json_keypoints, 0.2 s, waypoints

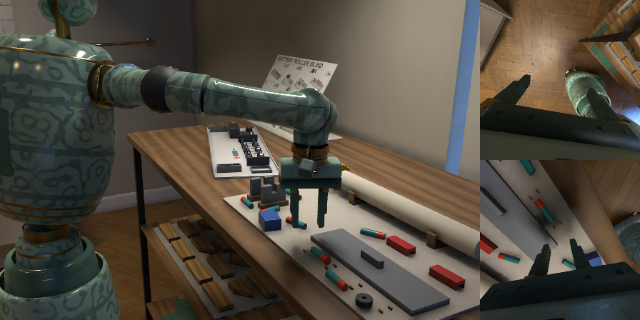R 65 -796 56, 0 0 -100, -60 80 0, 38. L 361 382 128, 0 0 -100, 0 -100 0, 110. Base. Camera -699 -1188 442, 77 56 -30, 58 -81 -1
{"right": {"points": [64.7, -795.5, 176.3, 82.4, -819.1, 56.4, 47.2, -772.5, 56.3]}, "left": {"points": [361.0, 381.8, 248.1, 360.9, 316.8, 128.1, 360.9, 446.8, 128.1]}, "base": [0.0, 0.0, 0.000]}

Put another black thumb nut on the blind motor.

{"right": {"points": [64.1, -796.9, 176.0, 81.9, -820.3, 56.1, 46.6, -773.8, 56.0]}, "left": {"points": [361.1, 381.5, 248.2, 361.1, 316.5, 128.2, 361.0, 446.5, 128.2]}, "base": [-51.8, -65.0, 0.000]}
